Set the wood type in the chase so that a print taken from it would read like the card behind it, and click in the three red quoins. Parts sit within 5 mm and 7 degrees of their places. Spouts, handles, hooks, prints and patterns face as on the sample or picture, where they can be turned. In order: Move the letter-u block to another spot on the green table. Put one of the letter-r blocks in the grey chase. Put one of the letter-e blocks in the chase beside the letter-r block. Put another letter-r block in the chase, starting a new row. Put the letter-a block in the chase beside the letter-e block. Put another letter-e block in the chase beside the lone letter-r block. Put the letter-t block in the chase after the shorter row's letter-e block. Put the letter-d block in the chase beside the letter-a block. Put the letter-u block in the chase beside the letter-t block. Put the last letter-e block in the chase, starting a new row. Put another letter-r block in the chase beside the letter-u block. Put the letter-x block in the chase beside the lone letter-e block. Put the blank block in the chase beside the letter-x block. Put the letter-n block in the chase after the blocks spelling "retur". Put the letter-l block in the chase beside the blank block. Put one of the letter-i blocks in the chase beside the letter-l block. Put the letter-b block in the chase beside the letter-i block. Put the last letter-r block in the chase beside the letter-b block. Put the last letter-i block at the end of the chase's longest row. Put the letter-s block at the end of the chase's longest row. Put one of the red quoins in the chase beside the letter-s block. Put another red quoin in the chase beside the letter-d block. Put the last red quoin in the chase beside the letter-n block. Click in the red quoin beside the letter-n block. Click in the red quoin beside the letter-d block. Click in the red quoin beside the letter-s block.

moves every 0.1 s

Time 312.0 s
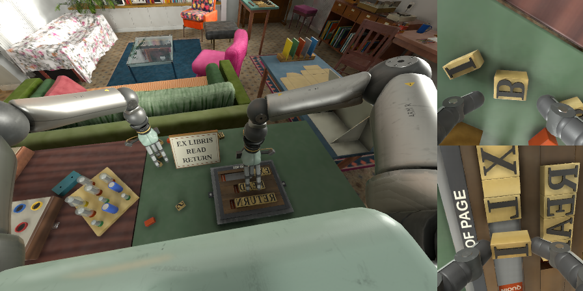C554 R533653327502599486514486402033t500475645i523592637m500525647r477592637e595547326 L421659358501600497447503585049t500535645i523397629m500468647r477398629e391553300 E491554

hold
R501504500 L500501498
R503509500 L500505498500499500500t500498500m500502500
R504509500 L500512498t500494500m500505500
R504507501 L500516499501499500500t500491500m500509500
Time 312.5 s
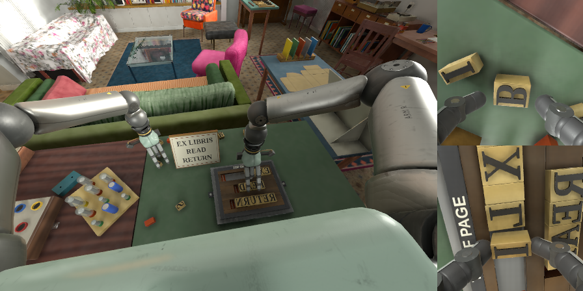C554 R534656327502599486514486402033t500475645i523592637m500525647r477592637e595549326 L421663357501600497446503584043t500532645i523397629m500471647r477398629e391554300 E491554

R503504501 L500512499t500494500m500505500
R502501501 L500507499t500494500m500505500
R501501501501500500500 L500503498t500497499i500501501m500503499
R501502499502500500500t500503499i500499500m500495499r500499500 Lt500496499i500505504m500506499r500504503
R501503498505500500500t500501500i500499500m500498500r500499500 Lt500496499i500506505m500506499r500505505
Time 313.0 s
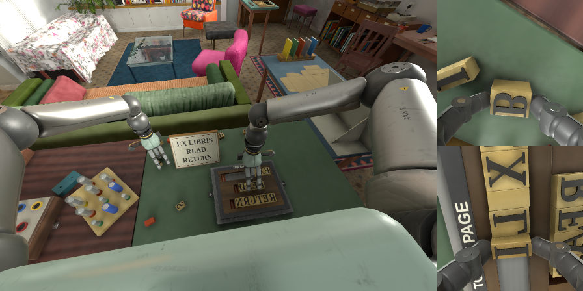C554 R534658328502599488514488402033t500475645i523591638m500526647r477591638e596550326 L421666357501600498446502584033t500527645i523400631m500476647r477400631e391557300 E491554

R501503497508500501500t500499500i500501500m500501500r500501500e501498499 Li500506505r500506505
R501502496507500501500 L500499499i500506505r500506505
R501501497505500501500t500499500 L500497499i500505504
R500500498503500501500t500498500m500501500 L500487499
R500499499t500496500i500501499m500503500r500501499 L501475499
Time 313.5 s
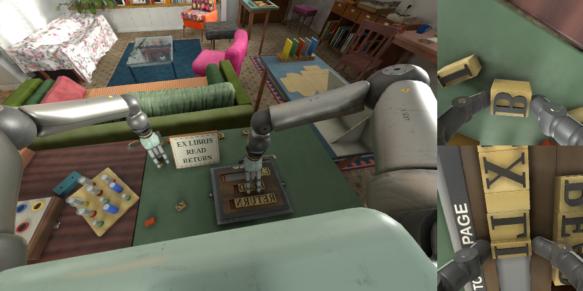C554 R535660327500600498514498401037t500473645i523593637m500527647r477593637e598550325 L421663357501600498446502584033t500527645i523407637m500476647r477406637e391556300 E491554

Rt500494500i500504497m500504500r500504497 L502469498
Ri500507494m500503500r500507494 L506470495499501500500
Rt500497500i500508494m500501500r500508494 L516479486499502499500
R500499499i500507494r500507494 L526489475499503499500
R500495499i500506494r500506494 L535494462499505499500e497496498
